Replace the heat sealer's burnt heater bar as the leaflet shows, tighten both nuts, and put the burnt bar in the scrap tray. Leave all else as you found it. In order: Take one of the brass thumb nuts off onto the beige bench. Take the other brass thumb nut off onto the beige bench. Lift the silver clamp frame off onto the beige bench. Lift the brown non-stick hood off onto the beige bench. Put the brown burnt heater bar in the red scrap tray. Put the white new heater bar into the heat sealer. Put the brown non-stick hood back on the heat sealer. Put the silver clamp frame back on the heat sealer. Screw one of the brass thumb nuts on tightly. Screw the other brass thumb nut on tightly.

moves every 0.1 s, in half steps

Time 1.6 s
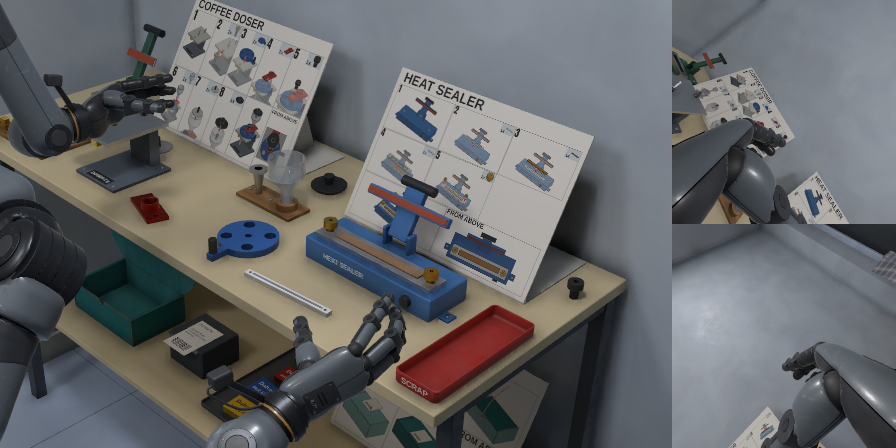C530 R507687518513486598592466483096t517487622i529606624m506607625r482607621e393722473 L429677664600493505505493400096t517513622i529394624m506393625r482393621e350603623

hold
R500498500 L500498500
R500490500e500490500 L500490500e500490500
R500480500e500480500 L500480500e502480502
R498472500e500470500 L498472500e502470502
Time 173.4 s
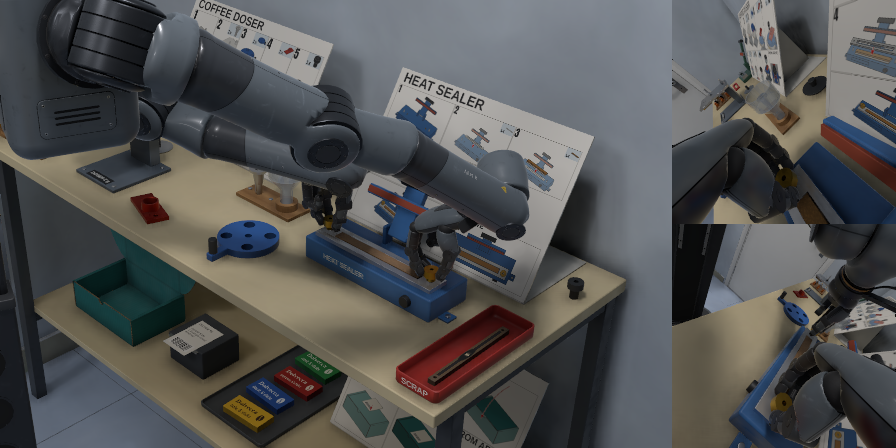C530 R542731617501600500422501562016t517531623i525563624m506564623r487540561e498644563 L499732656500600500557500418017t517470623i525435625m506437623r487459564e425673644

R500504500500530500500r500500497 L498498498502530500500r500500497
R498502500500538500500e545442452 L498500498500538500500t501487496i499510497
R498502502500538500500r500501498 L498500498500538500500t501484495i499511497m500505498r500500497
R498502502502538500500 L498498498500538500500t501482495i499512497m500506498
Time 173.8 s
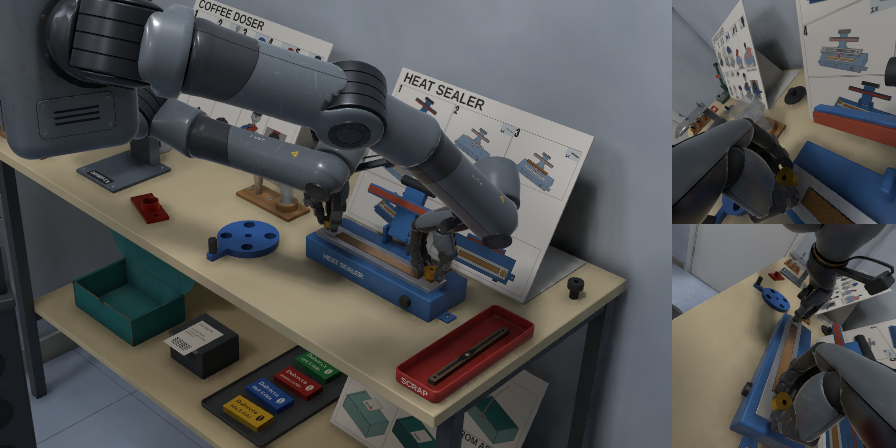C530 R542731617500600499441501581016t516531623i525564624m506564623r487541558e506632554 L499732656500600500533500406016t517469623i525435625m506438623r487459560e420675649

R498502500502552500500 L498500498500554500500t502482494i499513496m500507498r500499497
R500502500502580500500r500501499 L498500498500580500500e442504567
R500502500502598500500 L496500499500598500500r500499498
R502502500502602500500 L495500497500604500500
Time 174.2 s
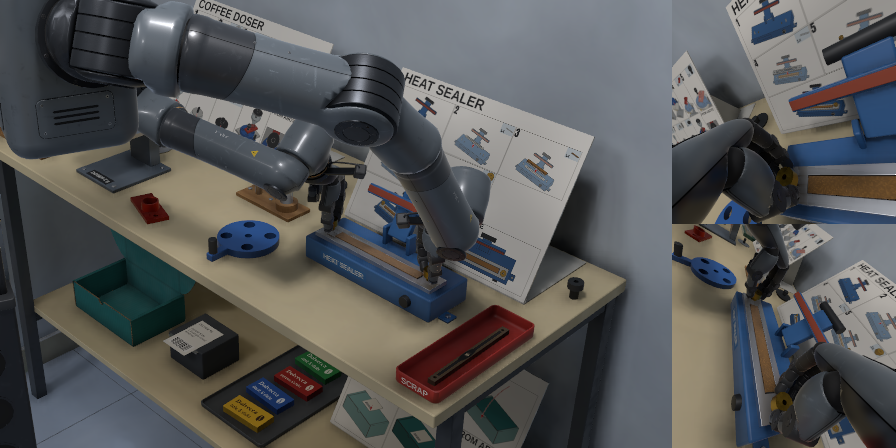C530 R542731617500600500497500600016t516531623i525564624m506564623r487542557e510624540 L499732657500600500473500404016t518468623i525434625m506438624r487458558e409676662

R502502500500604498500 L495500497500604500500e439472595
R504502499500606498500 L497500496500604500500
R506502499502604498500 L497500494500604500500
R506500497502606498500e491532493 L497500494498606500500t500484495r500499499e470434586
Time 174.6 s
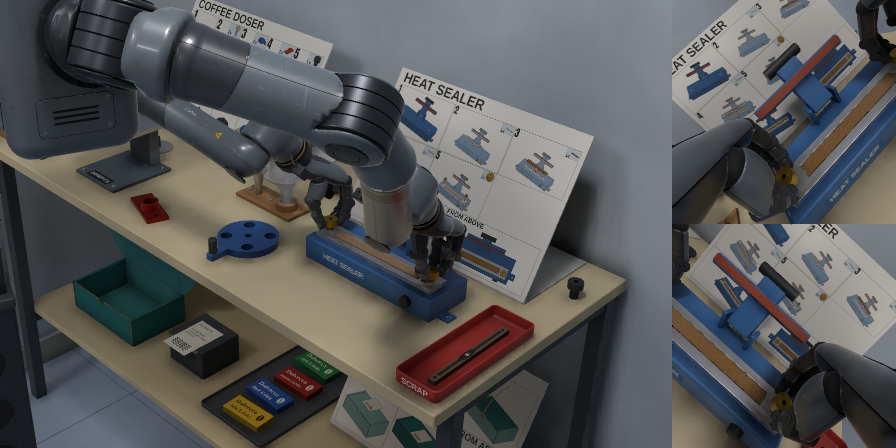C530 R542730617500600500561500579016t517531623i525564624m506564623r487542557e509626530 L499732657500600501418501442016t518468622i525434625m506437624r487458557e398668682

R506500497500606498500 L497500494498606500500
R508502497500606498500e492534538 L497500492498606500500
R505500495500598498500e490538546 L497500492498598500500
R505500495500590498500 L496502490496590503500t503484495m500510496
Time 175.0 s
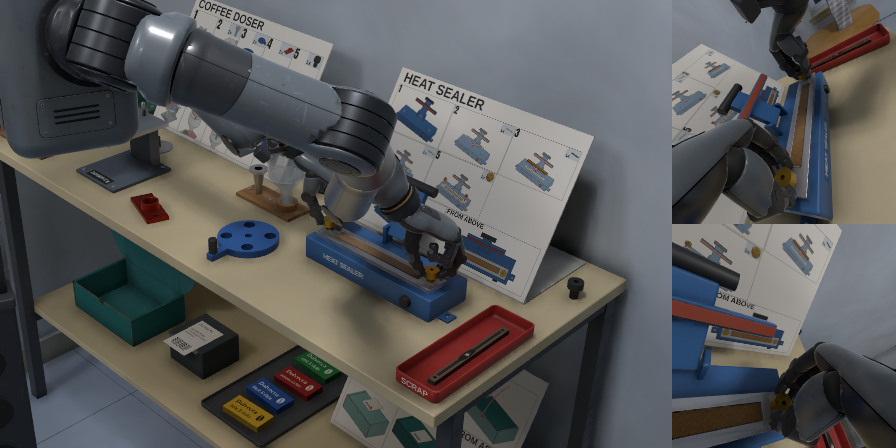C530 R542731617499600500600501506016t517531623i525564624m506563623r487542557e508633537 L499732658500600501403500524016t514468622i525435625m506436624r486457556e400650698

R505500493500582498500e484536551 L496502490496582503500
R503500493500558498500 L497500492498556500500
R503500493498534498500 L495500493498532500500t506483494
R503500491498524498500 L494500491498522502500
